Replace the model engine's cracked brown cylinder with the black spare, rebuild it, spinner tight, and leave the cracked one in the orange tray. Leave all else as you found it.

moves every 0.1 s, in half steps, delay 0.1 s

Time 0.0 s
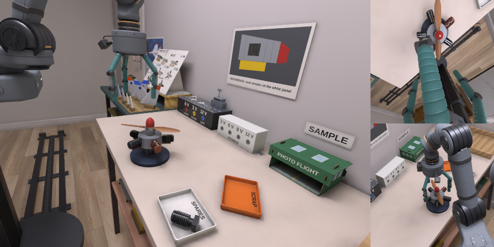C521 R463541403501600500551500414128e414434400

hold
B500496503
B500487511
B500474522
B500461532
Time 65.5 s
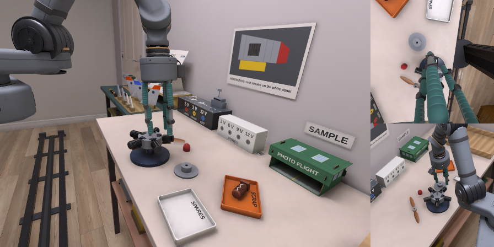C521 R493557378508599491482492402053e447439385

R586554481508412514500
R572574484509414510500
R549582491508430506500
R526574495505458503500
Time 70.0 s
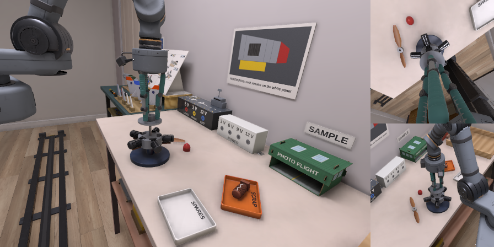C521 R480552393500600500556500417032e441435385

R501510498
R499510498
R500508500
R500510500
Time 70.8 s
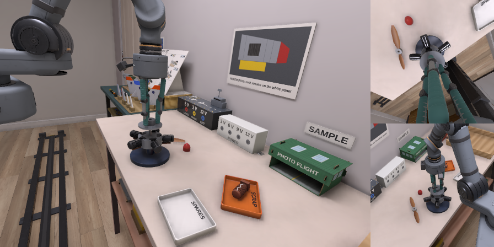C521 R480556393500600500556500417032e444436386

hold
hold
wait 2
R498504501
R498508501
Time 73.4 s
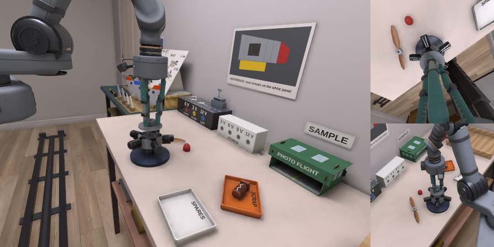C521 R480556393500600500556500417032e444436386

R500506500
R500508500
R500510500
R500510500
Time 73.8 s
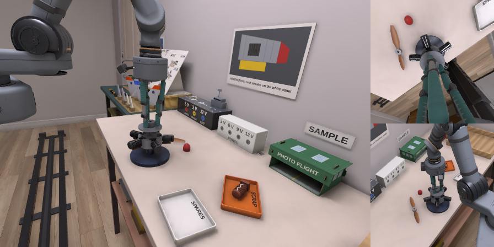C521 R480558393500600500556500417032e445437386

R500510500
R500510500
R500510500
R500508500
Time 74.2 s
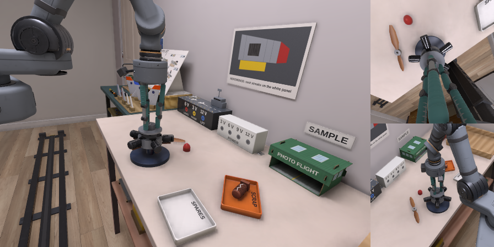C521 R480560393500600500556500417032e447438386

R500508500
R500510500
R500510500
R500510500
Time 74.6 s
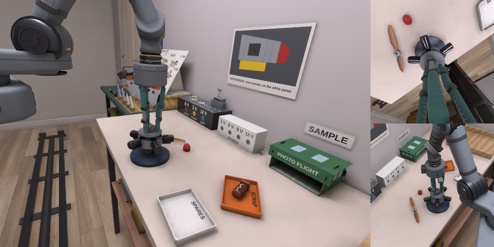C521 R480562393500600500556500417032e448439387

R500510500
R500510500
R500508500
R500508500
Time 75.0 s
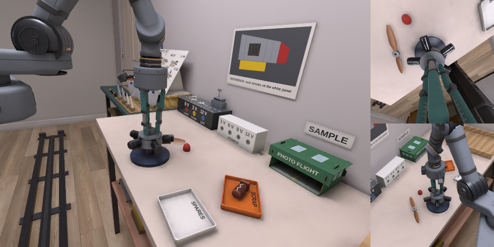C521 R480564393500600500556500417032e450440387

hold
hold
R500502500500500500522
hold
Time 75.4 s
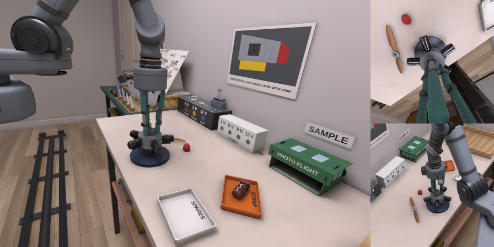C521 R480565393500600500556500417032e451440387

hold
hold
hold
hold
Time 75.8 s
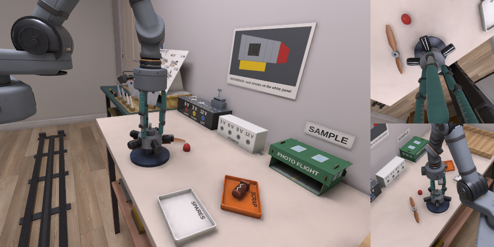C521 R480565393500600500556500417054e451440387

R500494500
R500472500
R500448500
R500428500
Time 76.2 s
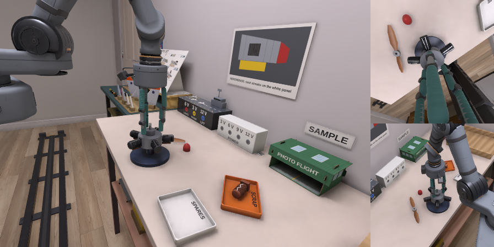C521 R480561393500600500556500417054e449439387

R502426506500498500500
R505452526501492502500
R507486550499488502500
R513516579498486501500
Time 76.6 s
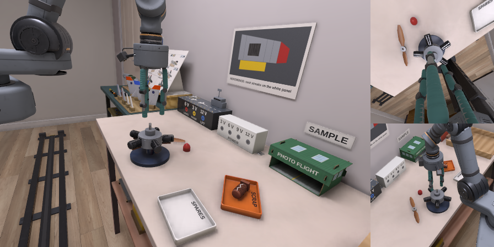C521 R481548397500600500559500420054e439434385

R516534597500484500500
R515544602500484500500
R516548597502484499500
R516552589502484499500
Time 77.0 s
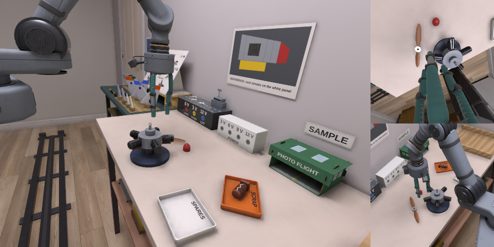C521 R484556417499600499568500427054e445439398

R513558571502486499500
R507568540501486498500
R504574514501488498500
R500572500502492499500
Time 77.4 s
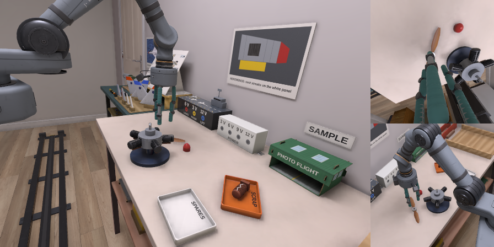C521 R486569429499600499576500435054e453449410

R499560498
R499534498501498498500
R500510500
R500498500502500499500
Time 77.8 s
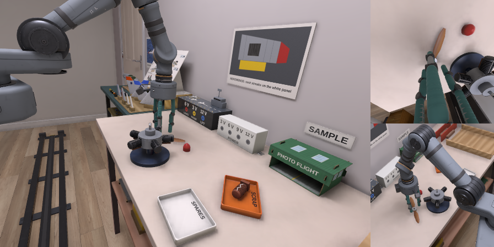C521 R486580429500600499578500437054e459456414

hold
hold
R502516499500500500490
R501532498
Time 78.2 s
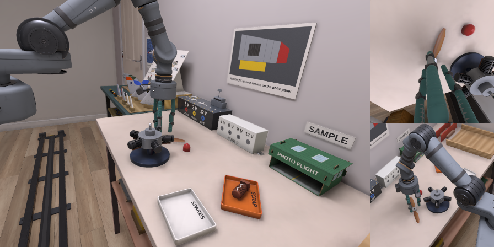C521 R486580429500600500578500437054e459456413

R501534498
R502524499
R500512500
hold
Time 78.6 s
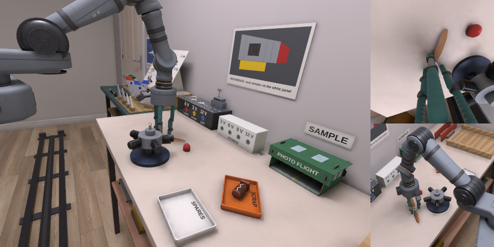C521 R486586429500600500578500437044e462460415

hold
R498500501500498500460
R498500501500498500460
R500500500500500500460
R500500500500500500462
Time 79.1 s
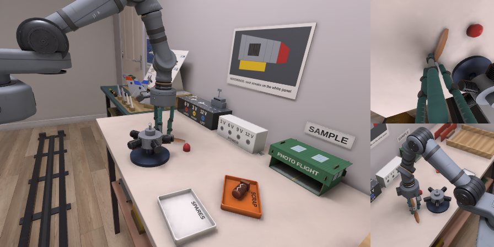C521 R486586429500600500578500438038e462460415

hold
hold
hold
hold
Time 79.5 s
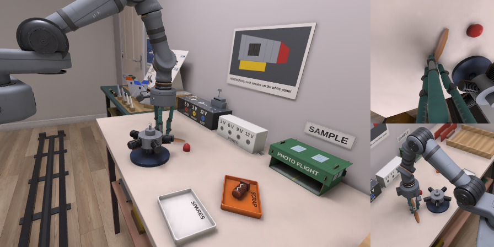C521 R486586429500600500578500438031e462460415

R500496500
R500478500
R500454500
R500426500
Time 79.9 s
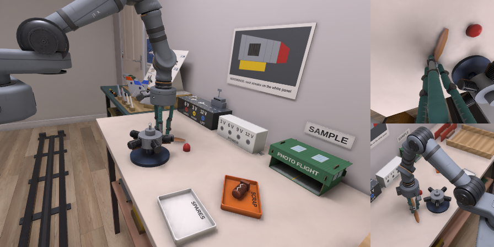C521 R486584429500600500578500438030e461459414

R499410496
R496408478
R492414457
R490424434
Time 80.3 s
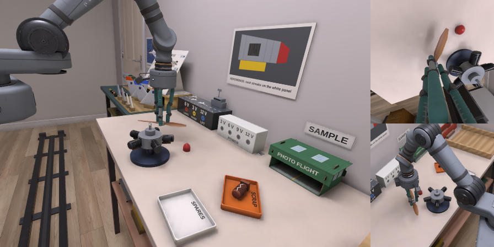C521 R486567427500600500578500438030e453447408

R486436419
R485448409
R484458405
R483474407
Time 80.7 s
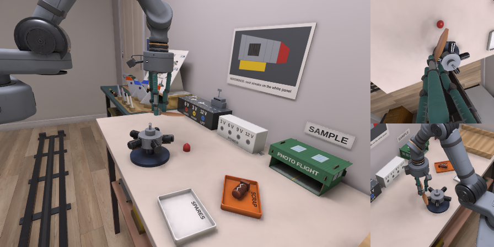C521 R483552411501600501578500438030e443437394

R486492417
R492516446
R496534476
R498528494
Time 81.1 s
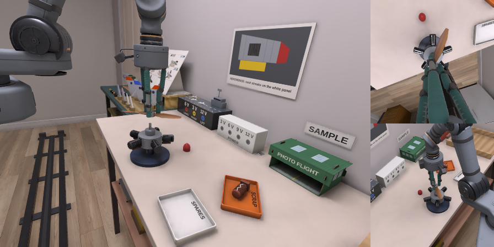C521 R480550395500600501578500438030e440434384

hold
hold
hold
hold
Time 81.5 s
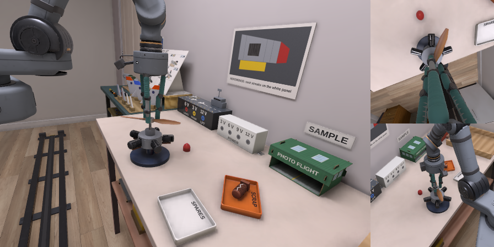C521 R480553394500600500578500438030e442435385

R500504500
R500508500
R500510500
R500510500
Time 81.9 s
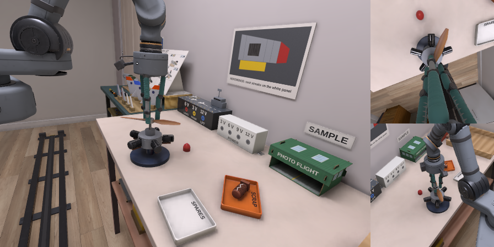C521 R480554394500600500578500438030e443436385

R500510500
R500510500
R500510500
R502508499
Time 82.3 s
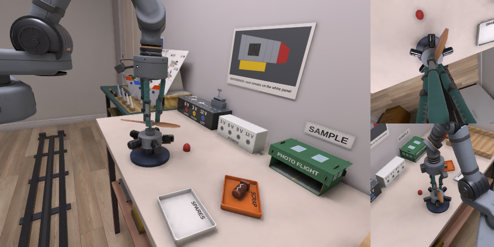C521 R480557394500600500578500438030e445436385

R502506499
hold
R500502500
hold
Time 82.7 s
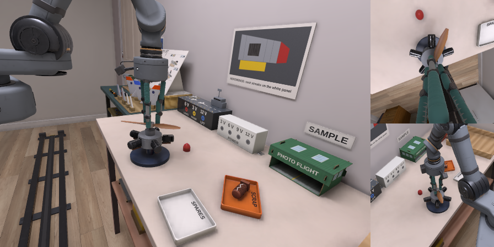C521 R480558394500600500578500438030e446437385

hold
R498504501
R498506501
R500510500
R500500500500500500500
hold
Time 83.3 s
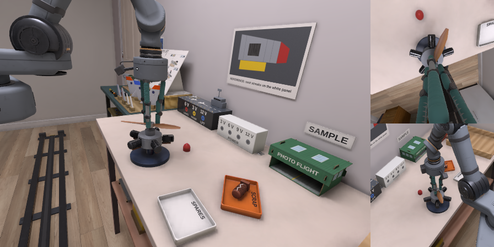C521 R480558394500600500578500438030e446437386

hold
hold
hold
hold
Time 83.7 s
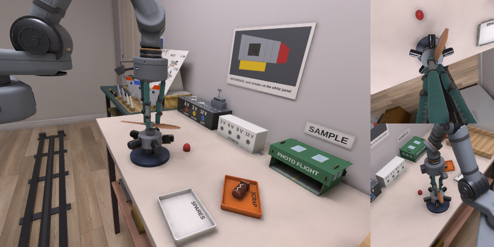C521 R480558394500600500578500438030e445437385

hold
hold
R499502502
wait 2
R499500498
hold
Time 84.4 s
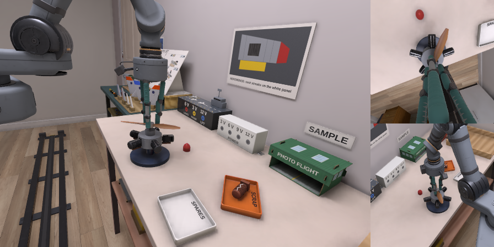C521 R480558394500600500578500438030e445437386

R502500499
hold
hold
R501500502
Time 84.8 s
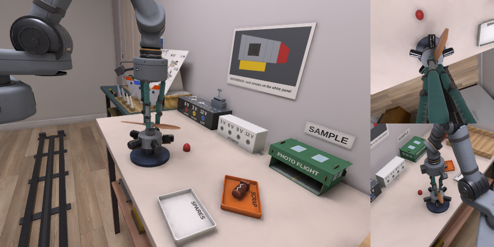C521 R480558394500600500578500438030e446437386

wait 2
R500502500
R500506500
R500510500
R500510500
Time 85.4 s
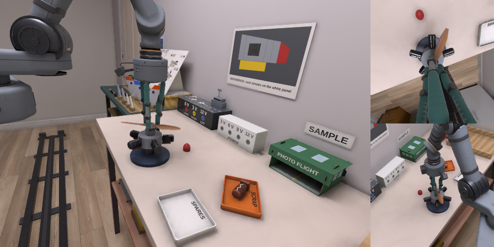C521 R480559394500600500578500438030e446437386

R500510500
R500510500
R500508500
hold
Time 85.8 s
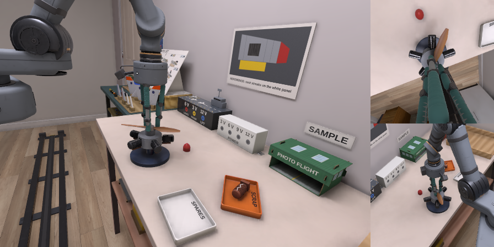C521 R480561394500600500578500438030e448438386

hold
R500500500
hold
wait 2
R500500500500500500516
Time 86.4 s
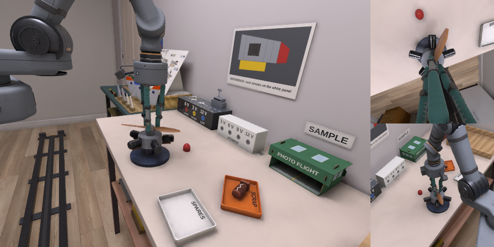C521 R480561394500600500578500438030e448438386

hold
hold
hold
R500498500
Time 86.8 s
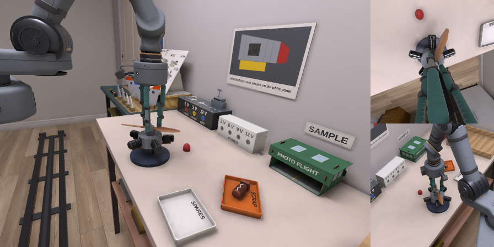C521 R480561394500600500578500438045e448438386

R500484500
R500466500
R500450500500492500500
R502444501501482502500
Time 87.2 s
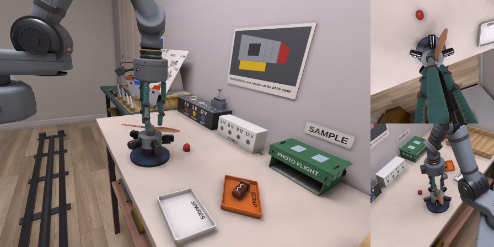C521 R480557394500600500578500438047e445436385

R524458510501468502500
R547482520500456500500
R571504530500448500500
R585518537500446500500
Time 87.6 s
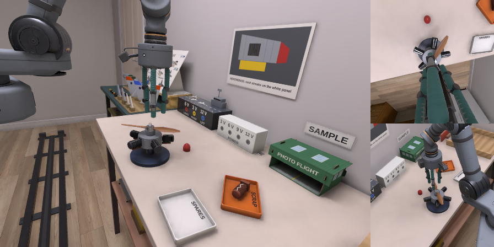C521 R485548396500600500590500456046e443435384

R590530540500446500500
R589538538502446499500
R577546533502446499500
R563556526501446498500
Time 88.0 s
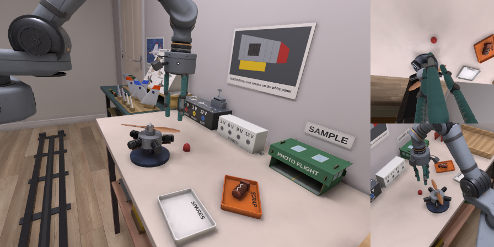C521 R503554404499600499600501495047e459445389

R538570517501448498500
R514580506501452498500
R502576501503466497500
R500562500501482498500
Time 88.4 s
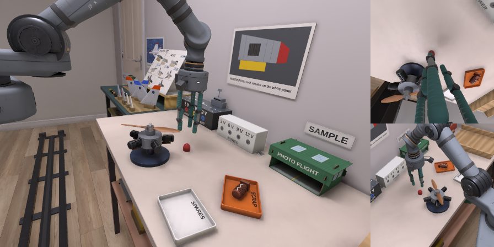C521 R512568408499600499594502533047e470457393

R500536500501492498500
R500514500
hold
hold
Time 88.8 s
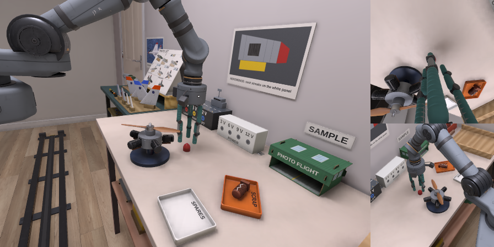C521 R512577408500600500591500542047e473461394

R500520500500502500495
R500542500
R500544500500500500500
R502532499
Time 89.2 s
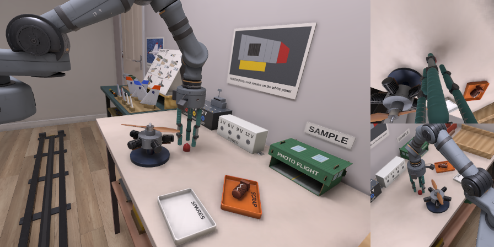C521 R512581408500600500591500541041e475464394

R502516499
hold
R500500500
hold
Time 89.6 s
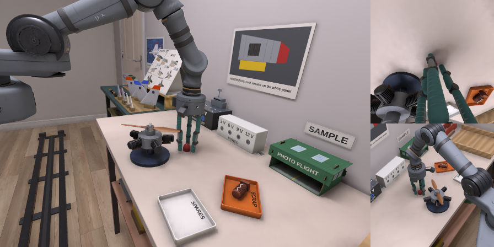C521 R512586408500600500591500541042e477467395

R500500500500500500460
hold
hold
hold
hold
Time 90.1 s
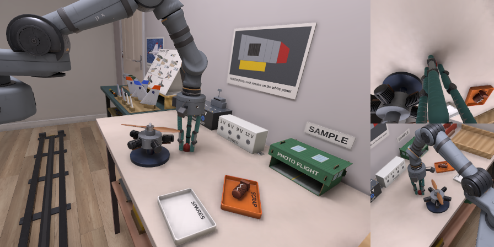C521 R512586408500600500591500541028e477467395

hold
hold
hold
R500496500
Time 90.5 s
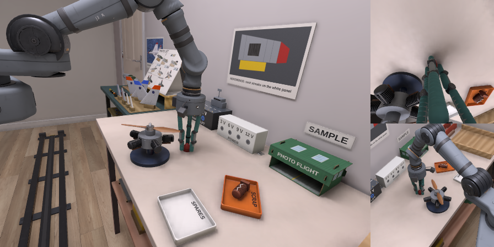C521 R512586408500600500591500541027e477467395

R500478500
R498454501500498500500
R496426499500490500500
R493406498500478500500
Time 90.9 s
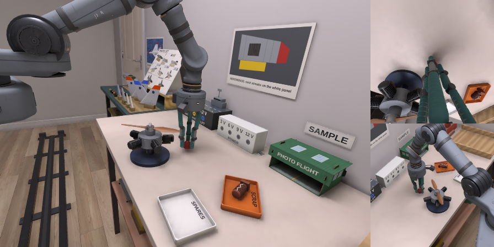C521 R512581408500600500591500541026e475463394

R483398492499458502500
R469400486499442502500
R452410476501434502500
R433424468501430502500
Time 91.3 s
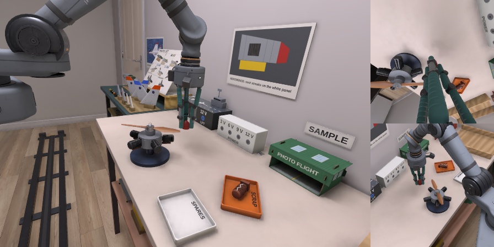C521 R509560406501600500576499565026e465450389

R419446462499430502500
R410466458499432502500
R408490459499436502500
R417510461499444502500
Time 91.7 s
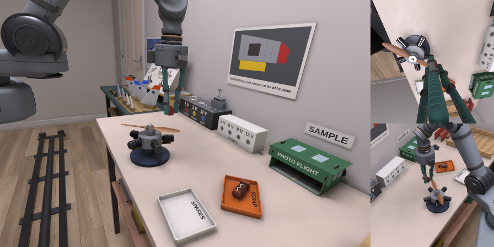C521 R493547399501600500534499594026e449438380

R445528474499462502500
R474536488499482502500
R493526496499494502500
hold
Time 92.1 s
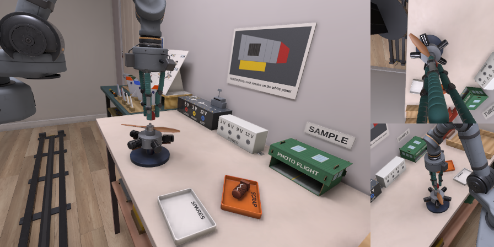C521 R480552393501600500505500600026e443435377

R498500499
hold
hold
R501504502
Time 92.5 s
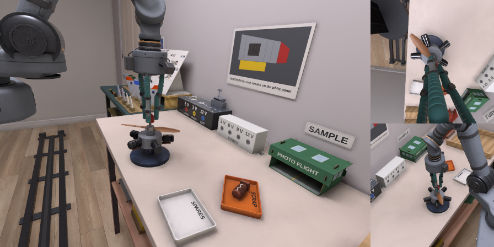C521 R480553393500600500505500600026e444435377

R499508502
R498510501
R500512500
R502512499
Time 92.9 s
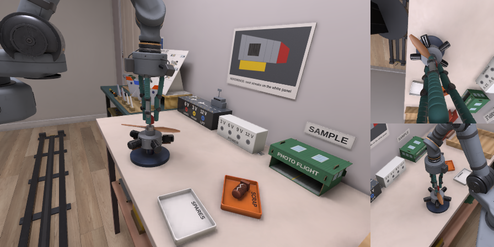C521 R480554393500600499505501600026e445436378

R500510500
hold
R500502500
hold
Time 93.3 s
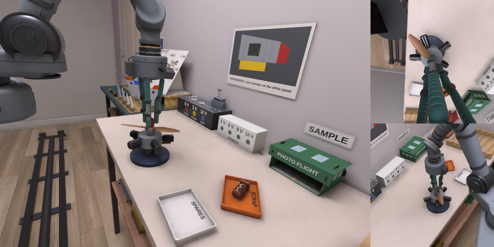C521 R480556393500600500505500600026e446436378

hold
R500502500500532500500
R500504500500566500500
R500504500500594500500
R500504500500612500500
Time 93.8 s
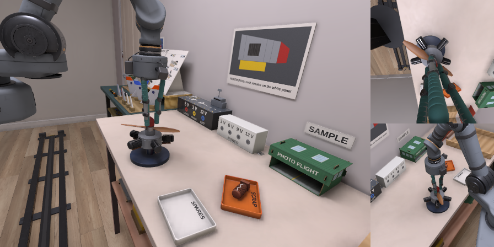C521 R480556393500600500536500593026e446436379

R500504500500620500500
R500504500500622500500
R500504500498622501500
R500504500498622501500
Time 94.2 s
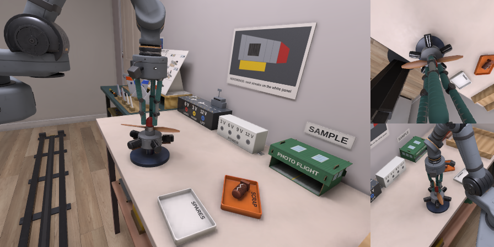C521 R480556393500600500595500532026e446436381

R500504500498622501500
R500504500498622501500
R500504500498622501500
R500504500498622501500
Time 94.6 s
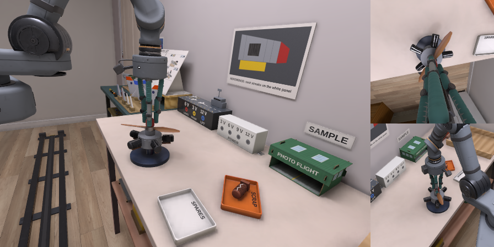C521 R480556393500600501584500446026e445436383

R500504500498622501500
R500504500499622502500
R500504500499622502500
R500504500499622502500
